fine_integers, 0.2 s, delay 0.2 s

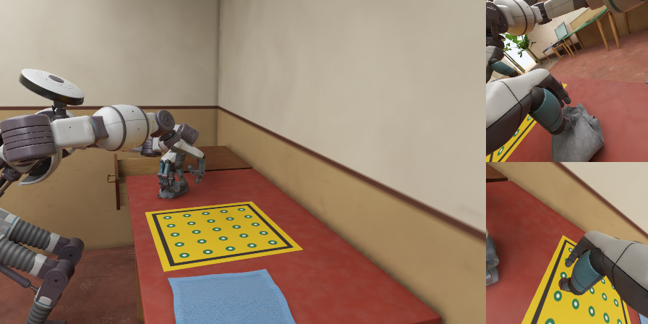R 721 -292 927, 0 0 -100, 99 15 0, 17, tips 21 31 153, 23 84 155, 8 54 93. L 630 -117 854, -10 -22 -97, 41 88 -24, 35, tips 21 -28 153, 29 -84 155, 6 -84 155. Base. Camera 655 -1689 1379, 18 95 -26, 98 -18 4
72123,-29170,92716,20505,23797,46,1735,2127,3130,15334,2289,8436,15471,812,5373,9267,63005,-11660,85436,-6719,-29986,3754,3542,2102,-2834,15301,2949,-8392,15485,601,-8439,15472,0,0,0

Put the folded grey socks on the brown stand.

72128,-29172,92713,20505,23798,48,1719,2106,3143,15265,2279,8396,15468,802,5387,9293,62685,-12334,85995,-6720,-30044,3456,4616,2200,-2136,15297,2948,-8995,15486,601,-9042,15472,2,1,0
